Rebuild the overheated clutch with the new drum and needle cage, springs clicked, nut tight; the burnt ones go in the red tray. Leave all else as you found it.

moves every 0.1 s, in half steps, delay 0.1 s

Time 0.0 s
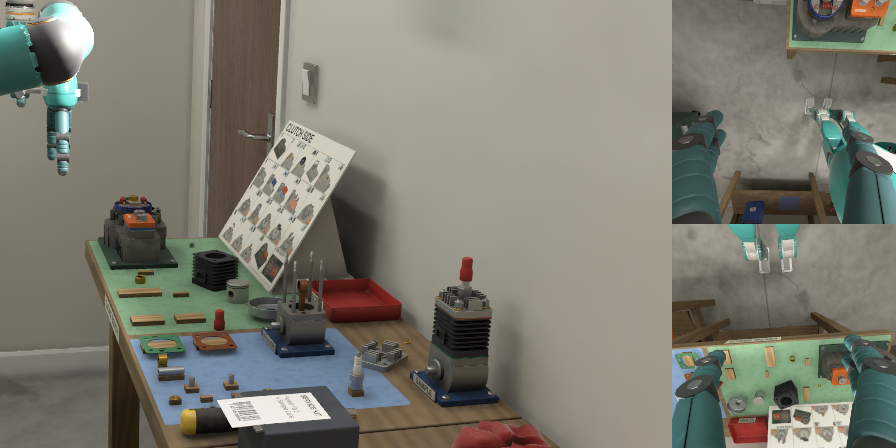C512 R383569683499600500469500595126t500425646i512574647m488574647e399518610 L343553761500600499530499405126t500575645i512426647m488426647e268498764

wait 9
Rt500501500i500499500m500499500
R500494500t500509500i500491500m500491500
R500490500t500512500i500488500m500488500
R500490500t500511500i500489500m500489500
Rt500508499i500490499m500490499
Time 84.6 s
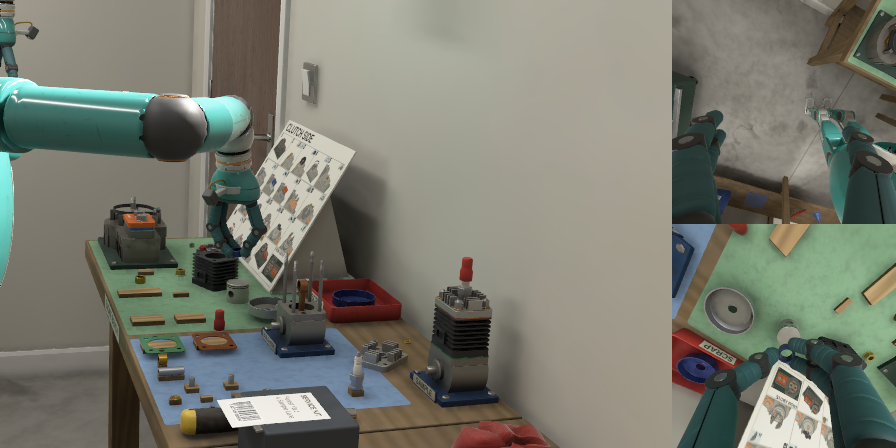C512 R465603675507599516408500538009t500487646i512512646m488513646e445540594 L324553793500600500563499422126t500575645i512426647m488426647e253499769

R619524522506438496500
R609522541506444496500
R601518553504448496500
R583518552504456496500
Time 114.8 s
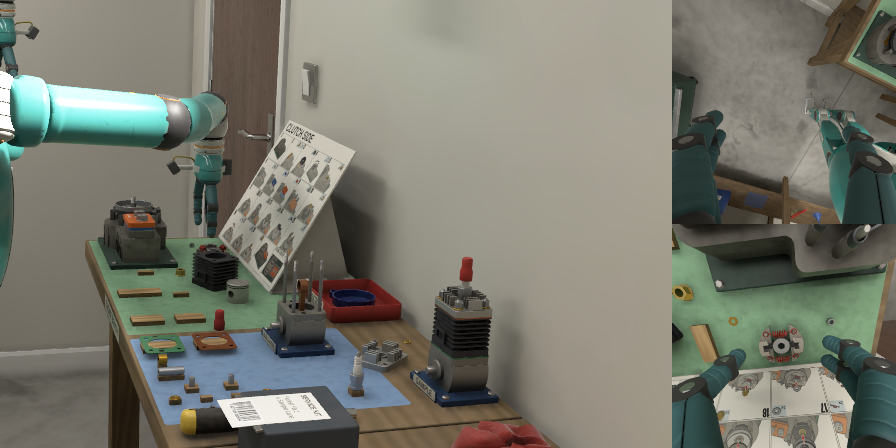C512 R440611753500600501471499596084t500448646i512550647m488550646e428550679 L324553793500600500563499422126t500575645i512426647m488426647e253498768

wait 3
R500500500
hold
hold
R500514500t500503500i500499500m500498500
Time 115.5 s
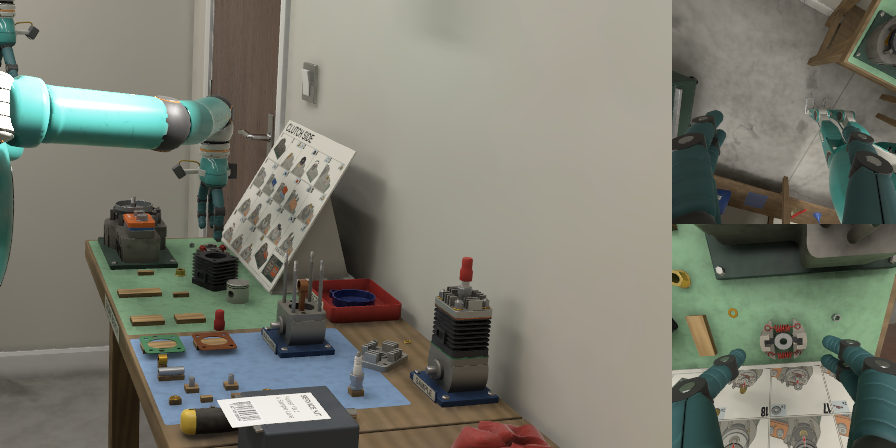C512 R441612753499600501468498595084t500448646i512550647m488550646e428550679 L324553793500600500563499422126t500575645i512426647m488426647e253498768

R500526500t500507500i500496500m500495500
R500536500t500502500i500499500m500498500
R502536500t500505500i500496500m500496500
R502532500t500499500i500499500m500499500
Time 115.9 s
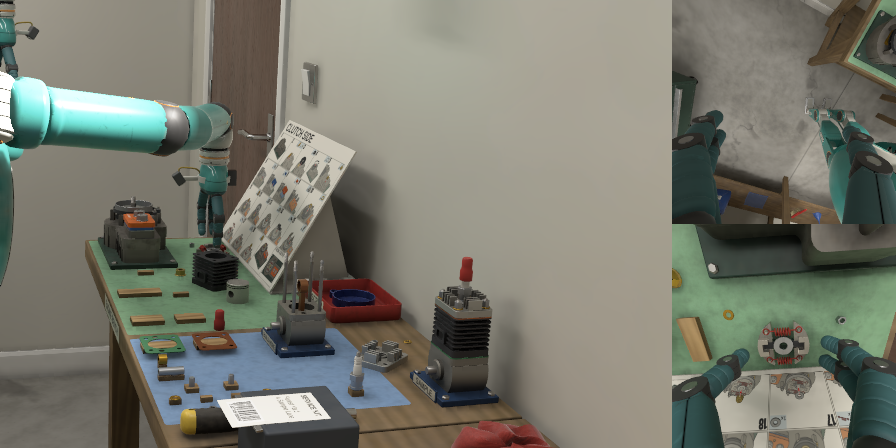C512 R441617753499600501468498595077t500453646i512548647m488547646e427553679 L324553793500600500563499422126t500575645i512426647m488426647e253498768

R500520500500498498500t500503500i500496500m500495500
R500516500i500495500m500495500
R500514500t500503500m500495500
R500510500t500503500i500495500m500495500
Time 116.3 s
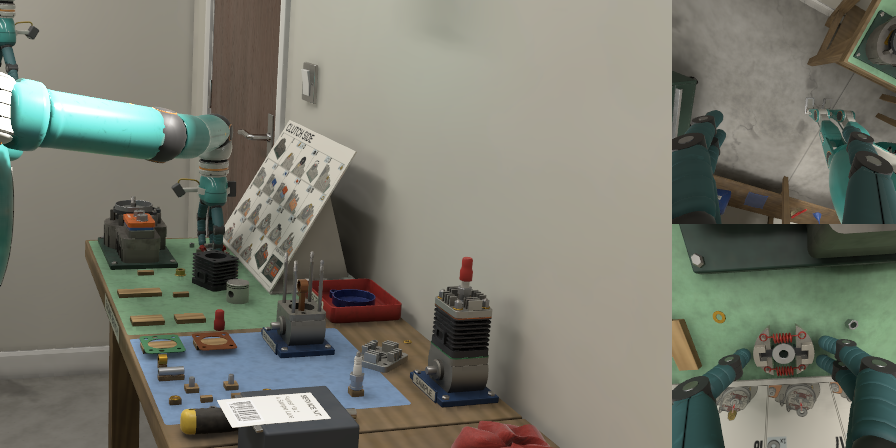C512 R442622753500600501468499595072t500455646i512545647m488543646e426555679 L324553793500600500563499422126t500575645i512426647m488426647e253498768

Rt500504500i500495500m500495500
Rt500504500i500495500m500495500
Rt500499500i500495500m500501500
Rt500500499i500499500m500499500
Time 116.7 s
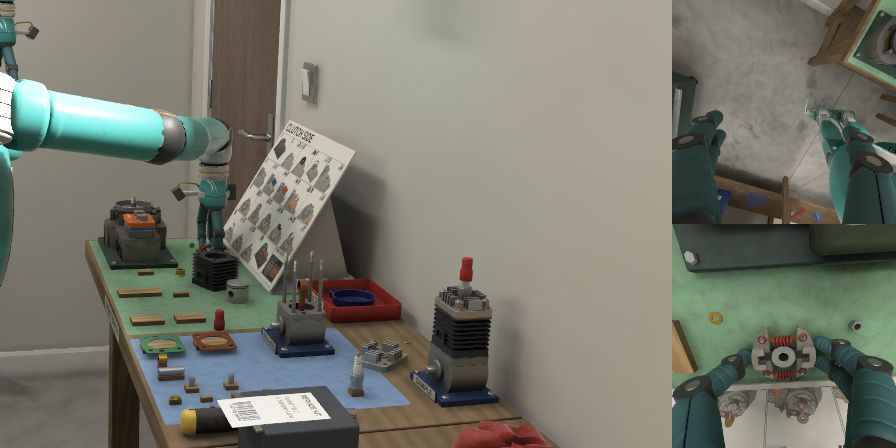C512 R441623753500600501468499595065t500457646i512539647m488539646e426556679 L324553793500600500563499422126t500575645i512426647m488426647e253498768

Rt500505500i500498500m500496500
Rt500510499i500495499m500493499
Rt500513499i500492499m500491499
Rm500491499
Rt500512498i500491499m500489499
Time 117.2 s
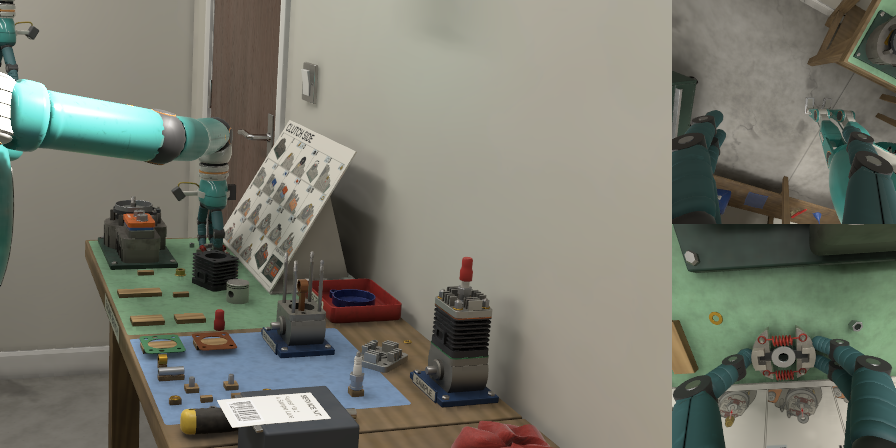C512 R442623753500600501468499595063t500459646i512538647m488539646e426556679 L324553793500600500563499422126t500575645i512426647m488426647e253498768

hold
hold
hold
hold
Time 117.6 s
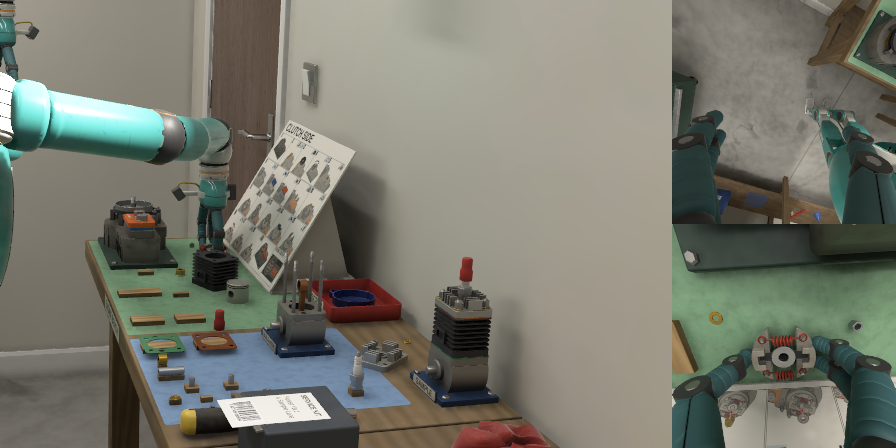C512 R442623753500600501468499595063t500459645i512538647m488539646e426556679 L324553793500600500563499422126t500575645i512426647m488426647e253498768

R500484500
R498466500
R494448502m500490499
R484436505e508462499
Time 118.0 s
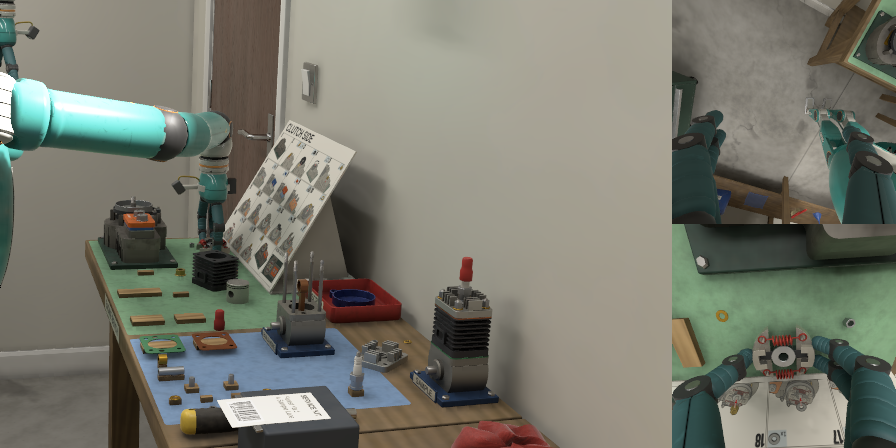C512 R441619753500600501468499595062t500459645i512538647m488538647e427555679 L324553793500600500563499422126t500575645i512426647m488426647e253498768

R465424510t500512499e506456500
R445418512500500502500e502456504
R431418515
R427418517
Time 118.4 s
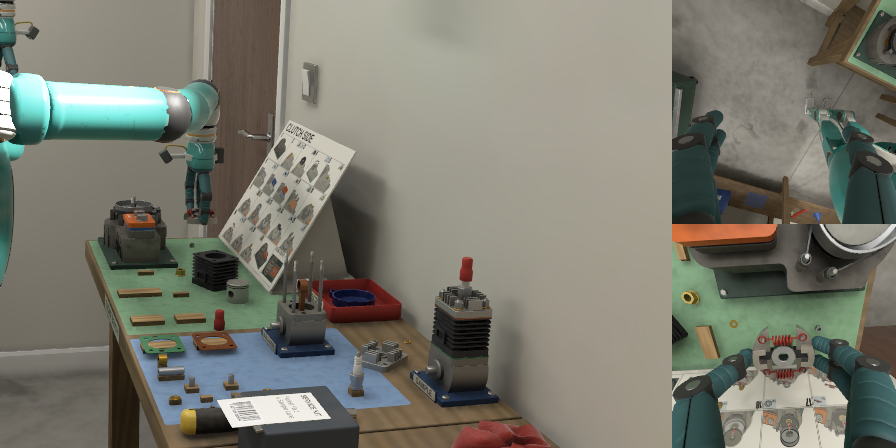C512 R433603755500600501468499595062t500459645i512538647m488538647e428546679 L324553793500600499563499422126t500575645i512426647m488426647e253498768

R417436518
R413458518500502500500
R421478519
R435488516
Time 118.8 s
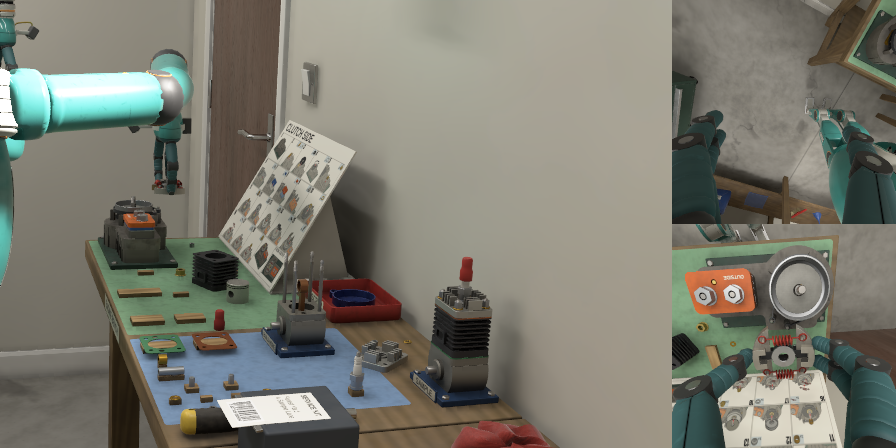C512 R415591759500600502468499595062t500459646i512538647m488538647e424540683 L324553793500600499563499422126t500575645i512426647m488426647e253498768

R453496511
R470500506
R486500503
hold
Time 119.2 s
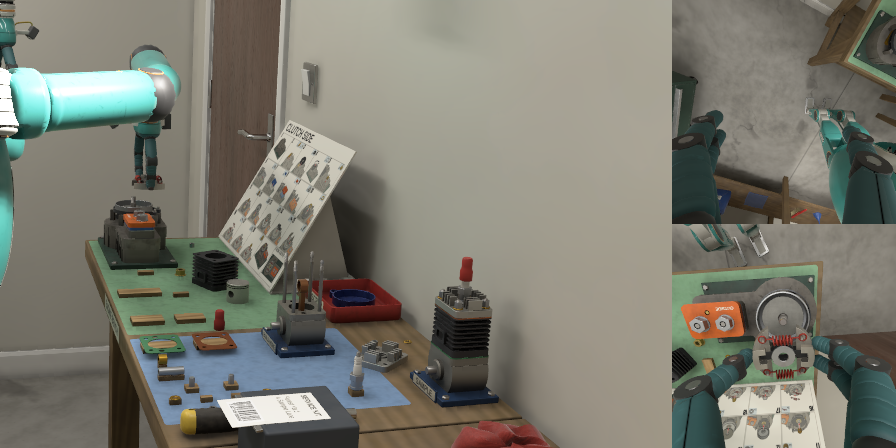C512 R406590761500600501468499595062t500459646i512538647m488539647e420540687 L324553793500600500563499422126t500575645i512426647m488426647e253498768

hold
hold
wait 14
R484506495
R470512492
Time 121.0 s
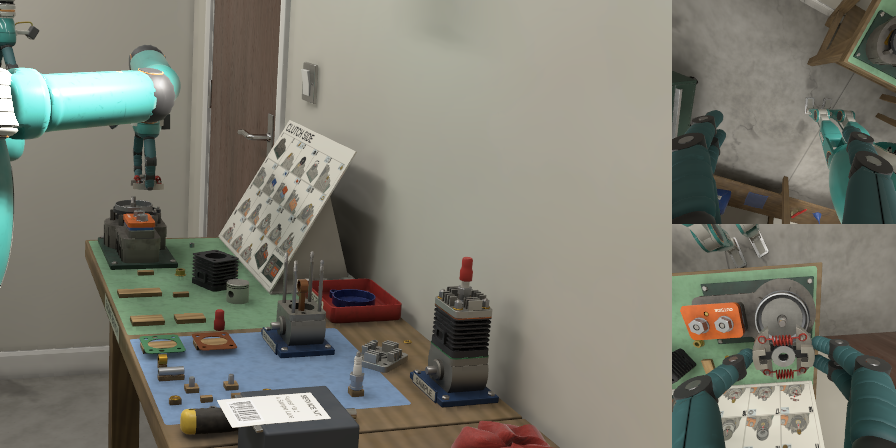C512 R406590761500600501468499595062t500459646i512538647m488538647e420540687 L324553793500600500563499422126t500575645i512426647m488426647e253498768

R469514490
R472514492
R484516495
R494516498
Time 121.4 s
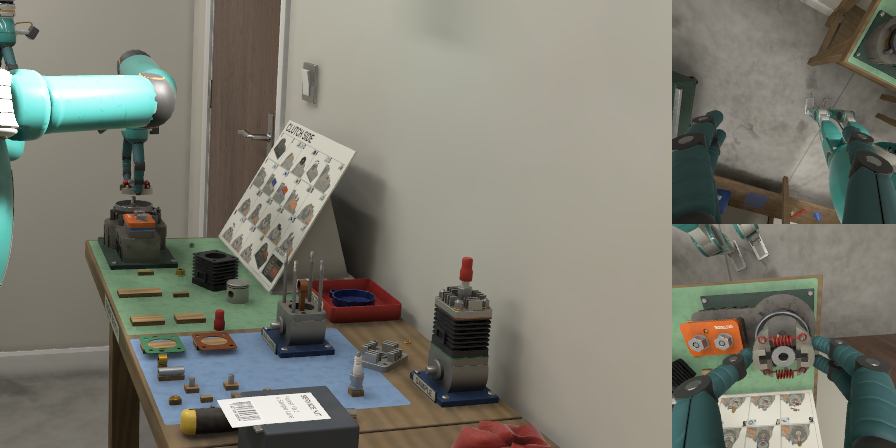C512 R400593759500600501468499595062t500459646i512538647m488538647e420542687 L324553793500600500563499422126t500575645i512426647m488426647e253498768

R500514498
R500512500e502500498
R500512500e500500498
R500510500
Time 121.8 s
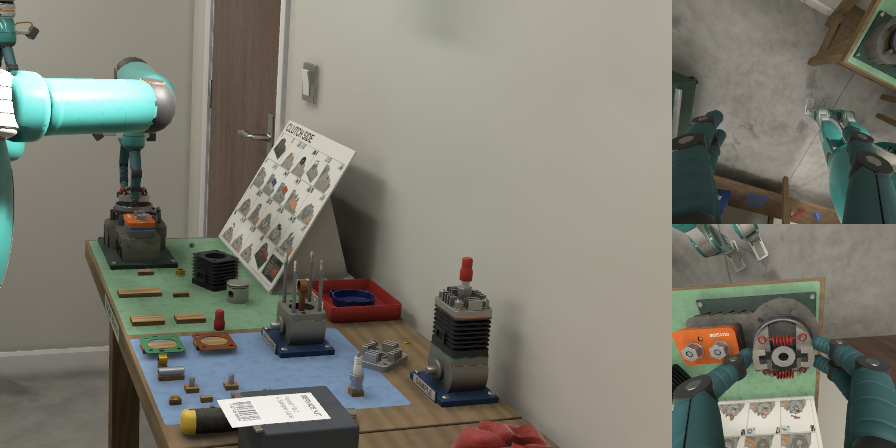C512 R399597759500600501468499595062t500459646i512538647m488538647e421544687 L324553793500600500563499422126t500575645i512426647m488426647e253499768

R500512500
R500512500
R500506500
hold
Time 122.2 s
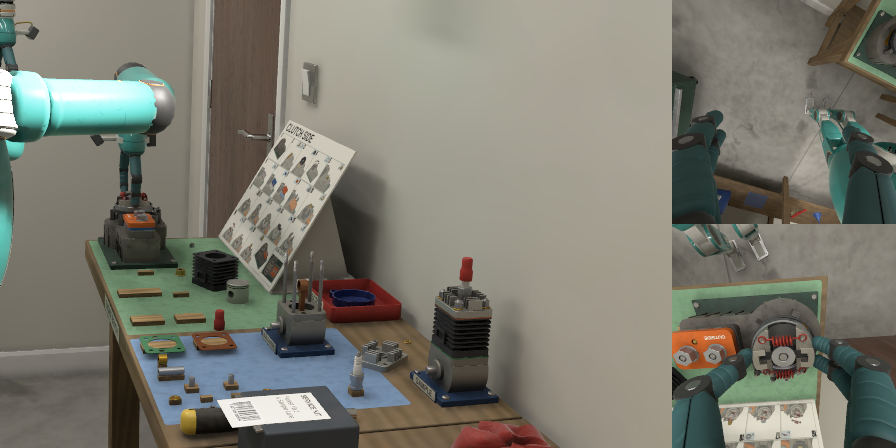C512 R399599759500600501468499595062t500459646i512538647m488538647e420545686 L324553793500600500563499422126t500575645i512426647m488426647e253498768

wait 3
Rt500510499i500493499m500492499
Rt500504500i500497500m500497500
Rt500499500i500501500m500501500
Rt500498500i500502500m500502500
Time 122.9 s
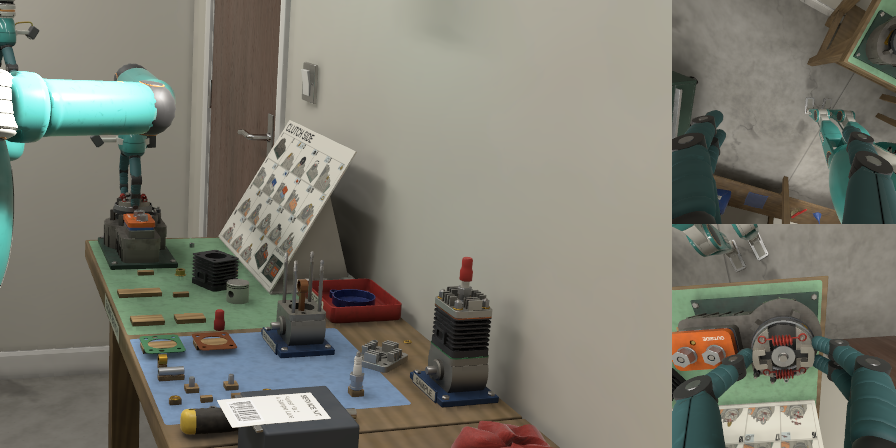C512 R399600759500600501468499595063t500458646i512538647m488539647e421545686 L324553793500600500563499422126t500575645i512426647m488426647e253498768

Rt500497500i500504500m500503500
Rt500496500i500505500m500505500
Ri500506500m500505500
hold
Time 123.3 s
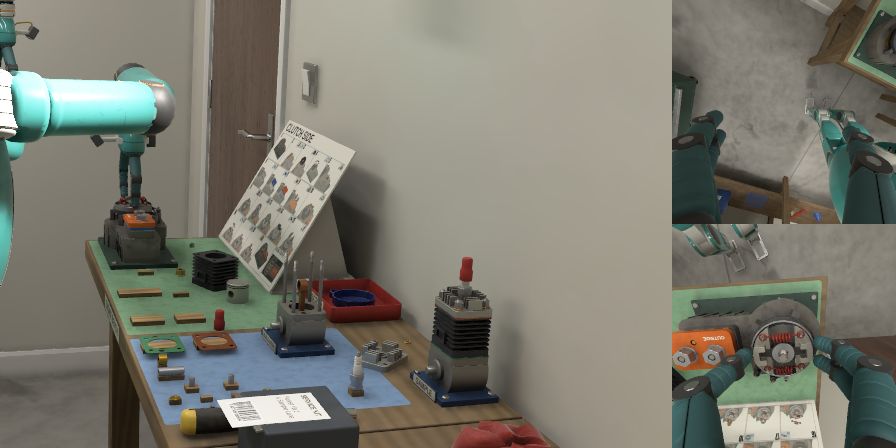C512 R399599759500600501468499595069t500455646i512541647m488541647e420545686 L324553793500600500563499422126t500575645i512426647m488426647e253498768

hold
hold
R500488500
R500472500
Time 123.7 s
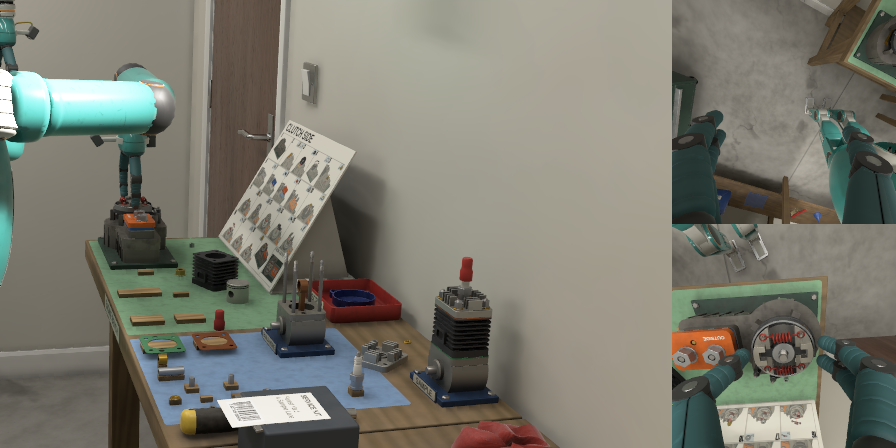C512 R399599759500600501468499595074t500454646i512545647m488545647e421545686 L324553793500600500563499422126t500575645i512426647m488426647e253498768

R500458500
R500456500
R500476500
R500500500
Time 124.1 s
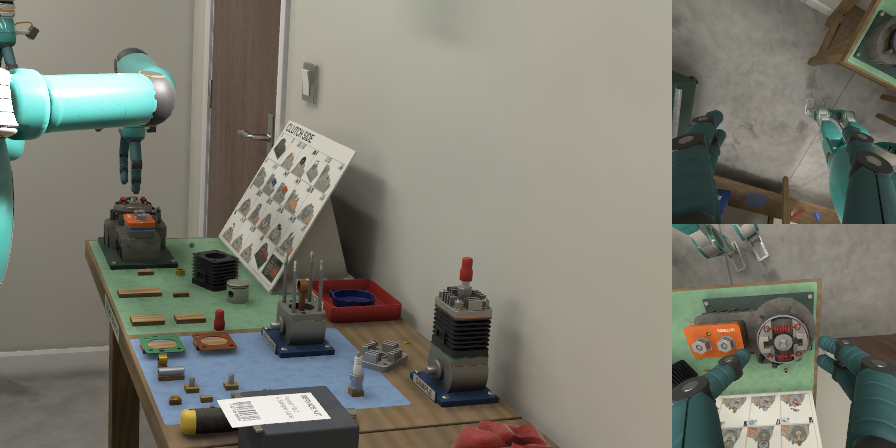C512 R399591759500600502468498595074t500454646i512545647m488545647e420541687 L324553793500600500563499422126t500575645i512426647m488426647e253498768

hold
R500504500
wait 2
Rt500499500i500502500m500502500
Rt500492502i500509502m500509502
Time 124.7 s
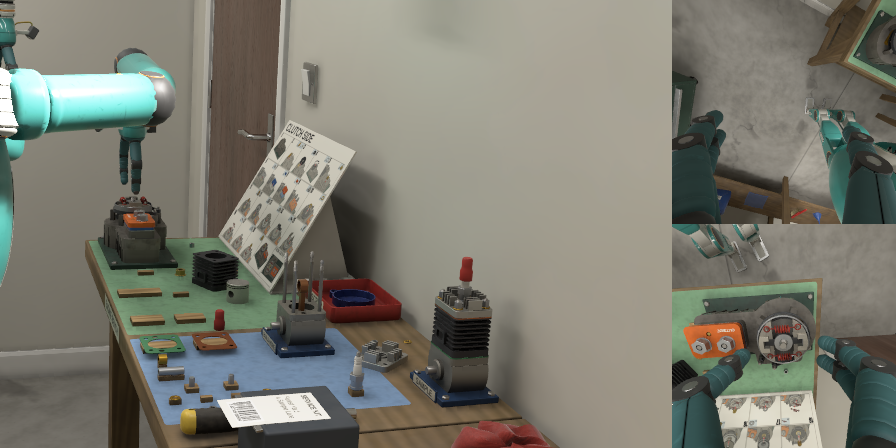C512 R399592759500600501468499595074t500454646i512545647m488545647e420541687 L324553793500600500563499422126t500575645i512426647m488426647e253498768

Rt500483502i500519502m500516502
Rt500475500i500520501m500525500
Rt500482499i500520498m500517499
Rt500490499m500513498
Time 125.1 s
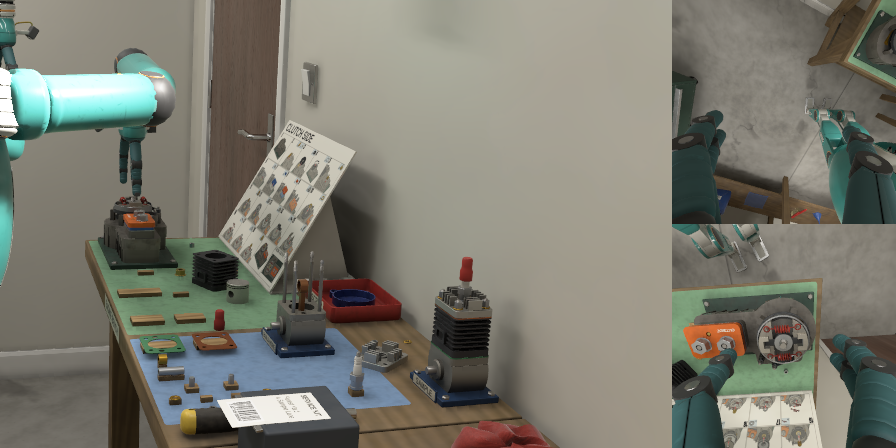C512 R399592759500600501468499595115t500433647i512565649m488565649e420541687 L324553793500600500563499422126t500575645i512426647m488426647e253498768

Rt500494498
Rt500497499
hold
R502500496500494500500t500508500i500492500m500492500
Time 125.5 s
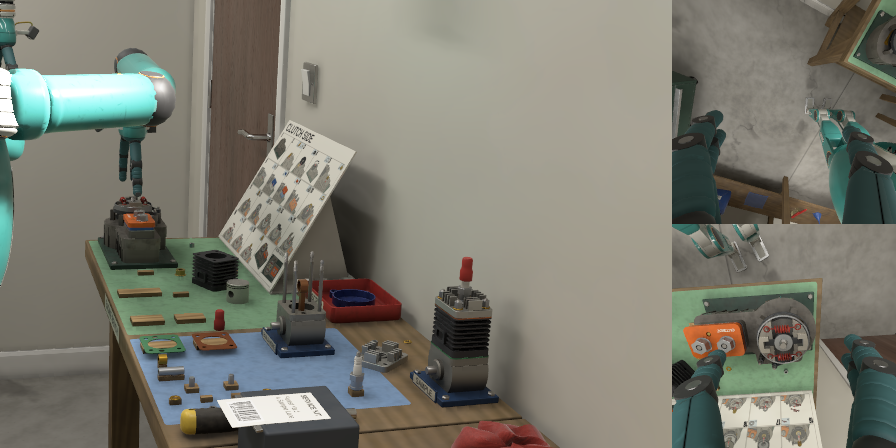C512 R399592759500600501468499595126t500425646i512574647m488573647e420541687 L324553793500600500563499422126t500575645i512426647m488426647e253498768

R507500490500484500500t500512500i500488500m500488500
R513500481500470500500t500511500i500489500
R520498473500458500500t500508499i500490499m500490499
R526498466498448500500t500507499i500490499m500490499
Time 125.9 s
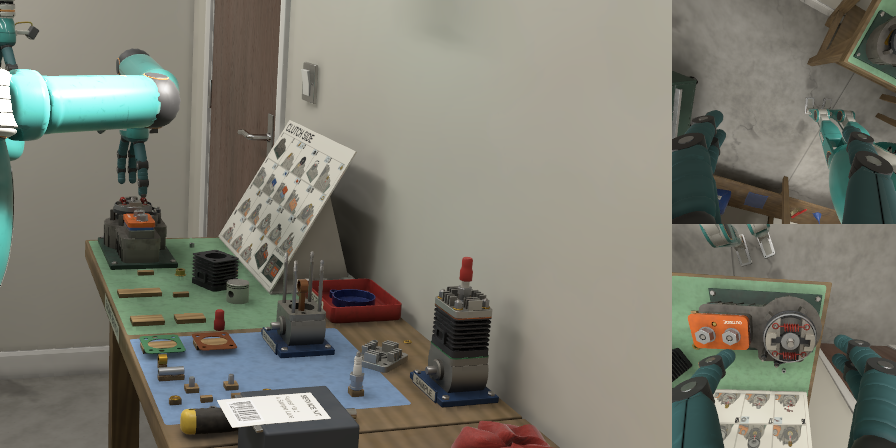C512 R401592756500600502454498589108t500437646i512562647m488562647e423541685 L324553793500600500563499422126t500575645i512426647m488426647e253498768

R531500460498436500500t500506500i500489500m500489500
R533504456498428500500t500506500i500488500m500488500e539498459
R535504452498426500500t500507500i500488496m500488496
R537506452498424500500t500508500i500488493m500488493
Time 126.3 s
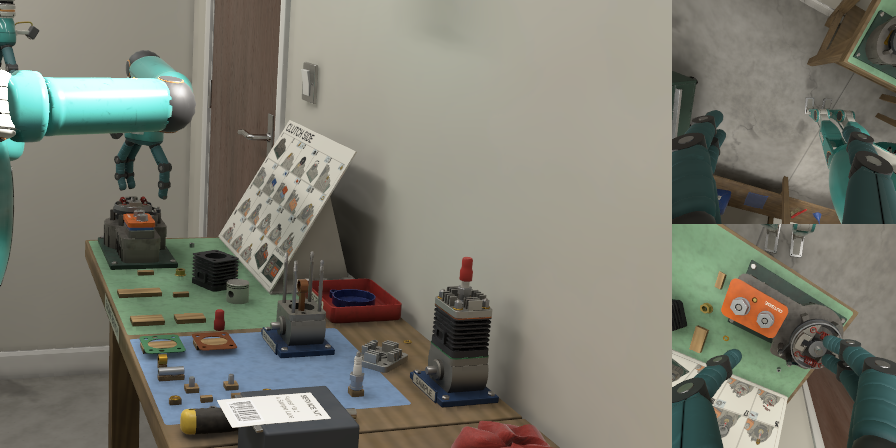C512 R408592747499600501418499557087t500445646i512548647m488548647e430542677 L324553793501600499563499422126t500575645i512426647m488426647e253498768

R535508452498424500500t500508500i500487486m500487486
R535510452498424500500t500508497i500488487m500488487
R535512452498424500500t500509494i500489491m500489491
R535514454500426500500t500509491i500490497m500490497
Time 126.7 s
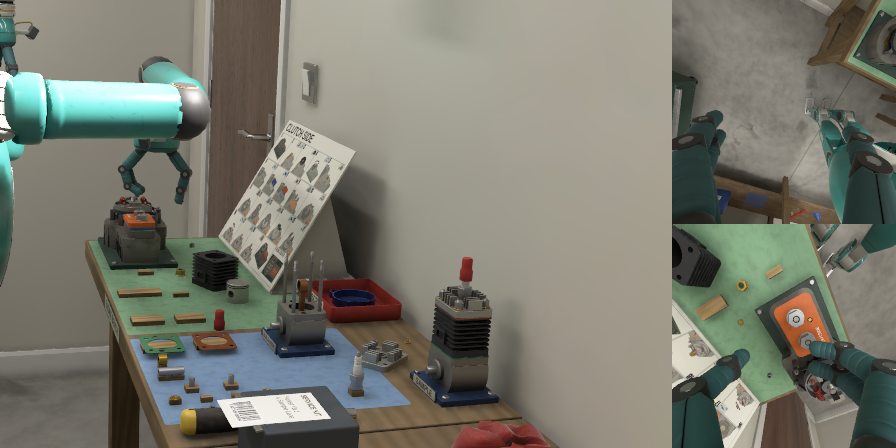C512 R416594737499600500400499504060t500455644i512531632m488531632e438543667 L324553793500600499563499422126t500575645i512426647m488426647e253498768

R533516456500426500500t500512487i500494499m500494499
R533524454500424498500t500511490i500495500m500495500
R535540452498424498500t500509493i500496500m500496500
R537556452498424500500t500506498e520518447
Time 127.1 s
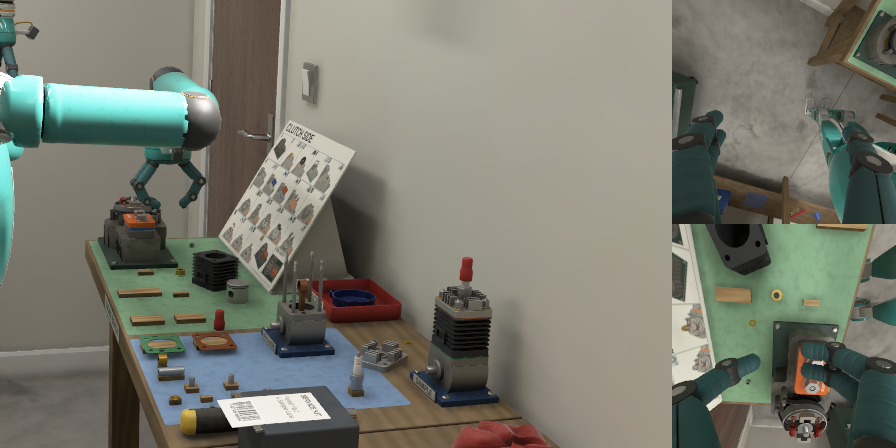C512 R423598727500600501413500451038t500469631i512524631m488523631e444545656 L324553793501600499563499422126t500575645i512426647m488426647e253498768

R535566454500426500500t500505499
R529566460500436498500t500505500
R520562469498452500500t500505499i500499499m500499499
R513552483498470500500t500505499i500497499m500498499
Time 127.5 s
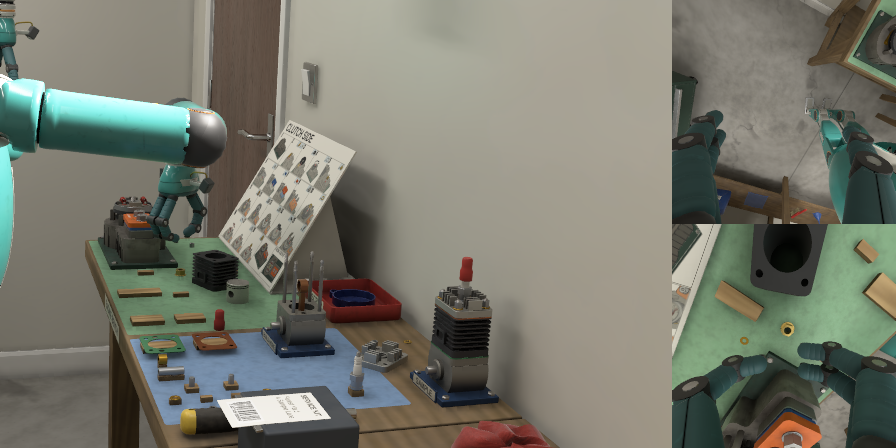C512 R430612718500600500447500415029t500475629i512521631m488521631e447550646 L324553793500600500563499422126t500575645i512426647m488426647e253498768

R507542492500486500500t500500499i500499500m500499500
R502528498t500501499i500498499m500498499
Rt500500501i500501501m500501501
Rt500501501
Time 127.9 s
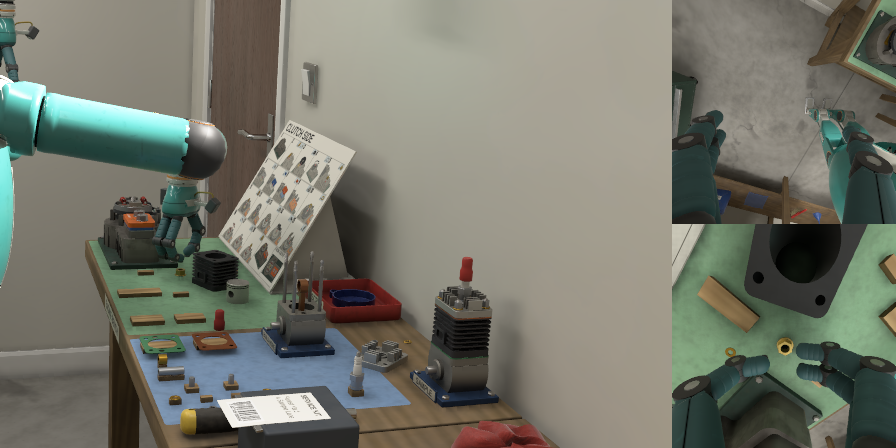C512 R431620716500600500456500410025t500478628i512519630m488519630e447555643 L324553793500600500563499422126t500575645i512426647m488426647e253498768

R500500500
Ri500501500
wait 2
R500514500t500501499i500498499m500498499
R500528498t500504499i500497499m500497499
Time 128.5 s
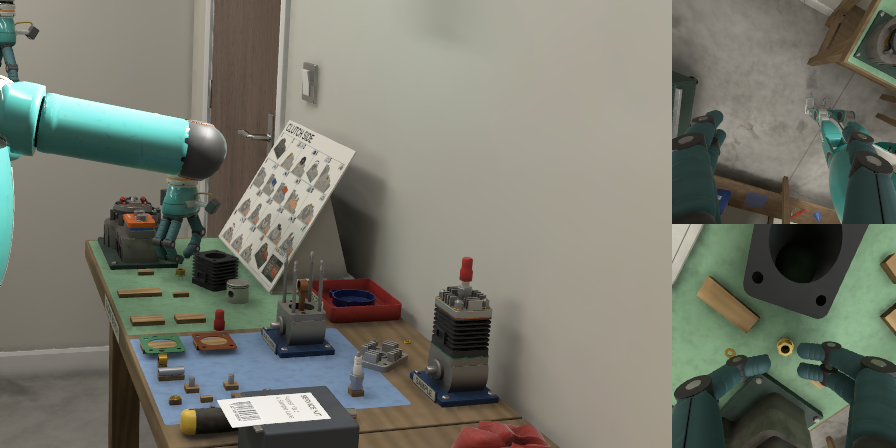C512 R431620716500600500456500410025t500478629i512521631m488521631e447555643 L324553793500600500563499422126t500575645i512426647m488426647e253498768

R500528498t500501500i500499500m500499500
R500518500t500503499i500498499m500498499
R500516500t500503501i500496501m500495501
R500514500500498498500
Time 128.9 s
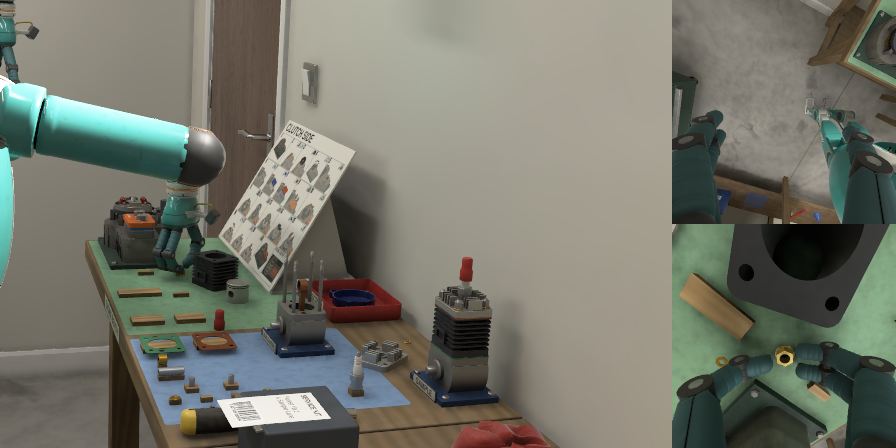C512 R431626716500600500456500410020t500481628i512518630m488518630e447558643 L324553793500600500563499422126t500575645i512426647m488426647e253498768

Rt500503501i500496501
R498502500500500500500t500503501i500495500m500494500
Rt500503500i500495499m500494499
Rt500499500i500495500m500499499
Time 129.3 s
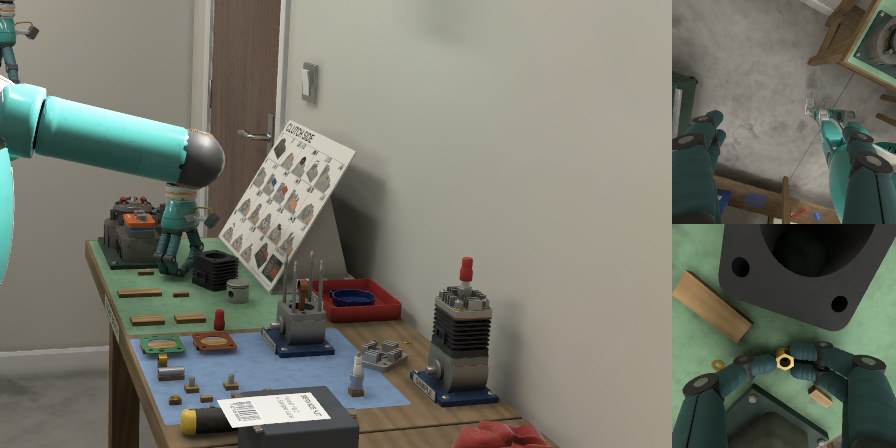C512 R431627716500600500456500410012t500484630i512513631m488513632e446559643 L324553793500600500563499422126t500575645i512426647m488426647e253498768

Rt500502498i500498499m500498498
Rt500506496i500496497m500495496
Rt500507496m500495497
hold
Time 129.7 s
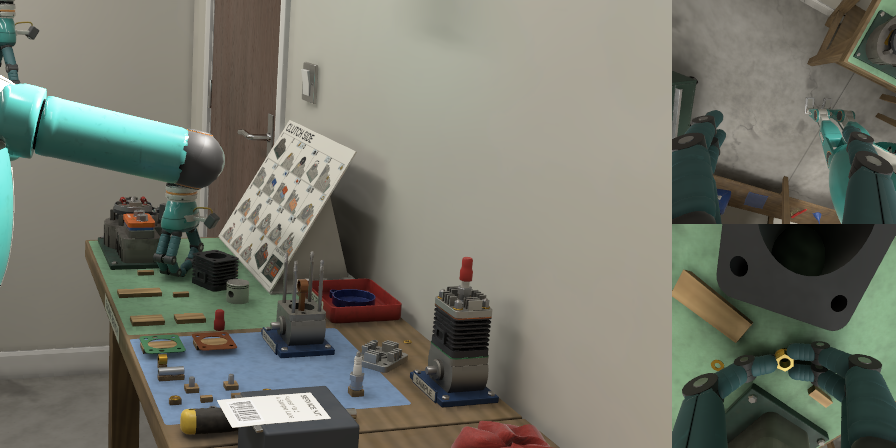C512 R431627716500600500456500410009t500486628i512511630m488511630e446559643 L324553793500600500563499422126t500575645i512426647m488426647e253498768

Ri500495498m500494498
Rt500505498
R500498500
R500490500
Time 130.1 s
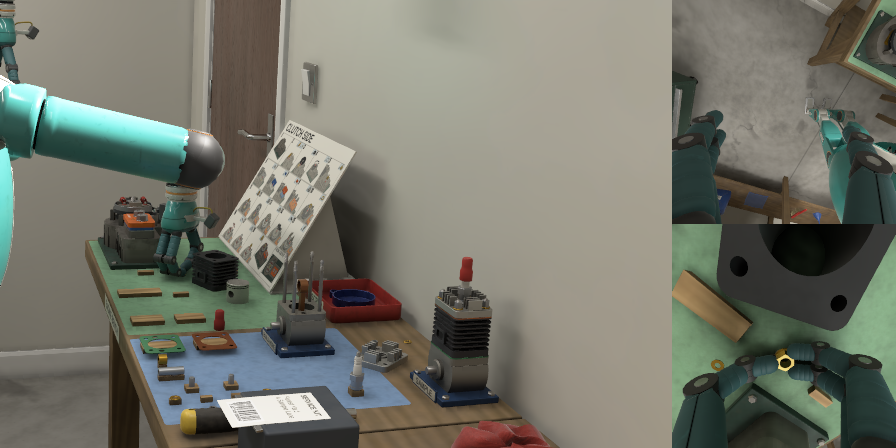C512 R431627716500600500456500410008t500486628i512511631m488511630e446559643 L324553793500600500563499422126t500575645i512426647m488426647e253498768

R500478500
R500464502
R500450502
R498430504
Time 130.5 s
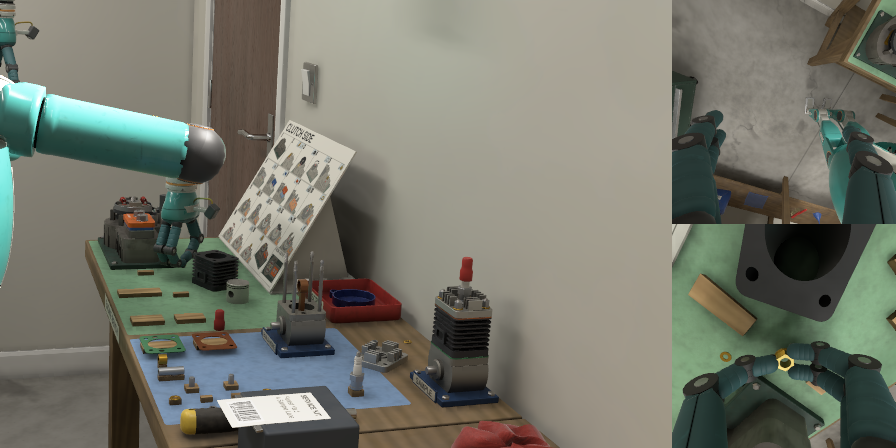C512 R431621716500600500456500410008t500486629i512511631m488511631e447556643 L324553793500600500563499422126t500575645i512426647m488426647e253498768

R491412509500498500500
R472410534500486500500
R450420561500474500500
R434436582500466500500
